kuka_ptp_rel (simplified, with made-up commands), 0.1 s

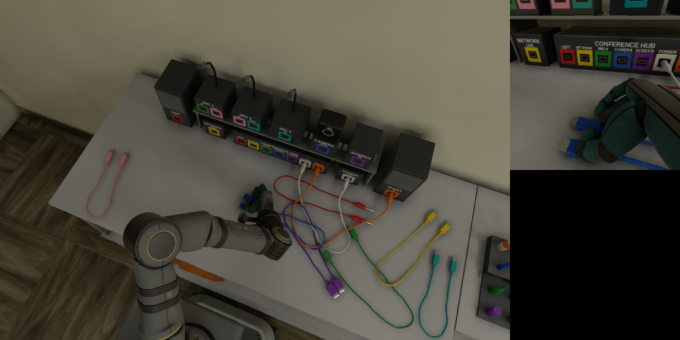R joints 143 -48 119 125 -60 -74 108, 495 17 7, 11 70 -70, 99 -16 0, 13, tips 14 21 90, 14 57 91, 5 36 62. Torso joints 496. Base. Camera 157 -150 1000, 39 17 -91, 37 -93 -1

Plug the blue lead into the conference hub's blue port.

PTP_REL {A1 0.11, A2 -0.17, A3 0.18, A4 -0.05, A5 0.18, A6 -0.03, A7 -0.11}
GRIP(9.0)
